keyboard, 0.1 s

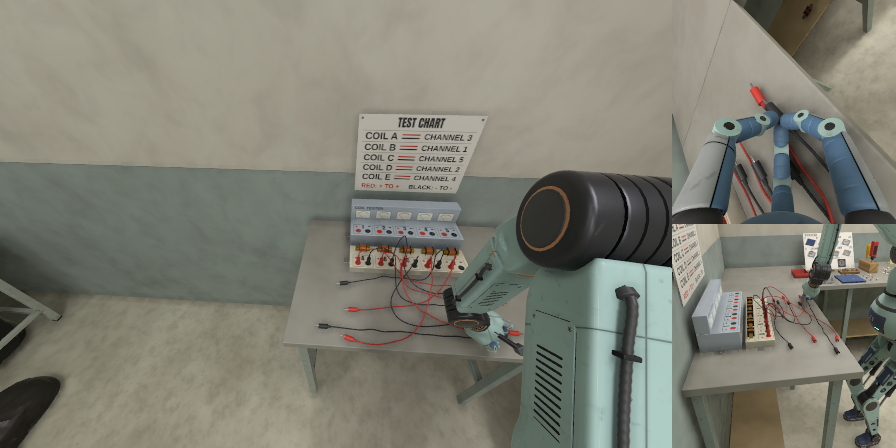R 459 669 277, 67 74 5, -74 67 -7, 4, tips 0 -16 146, 8 -1 142, -6 0 142. Base. Camera 691, 0 66 75, 100 0 0

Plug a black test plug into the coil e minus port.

> r18
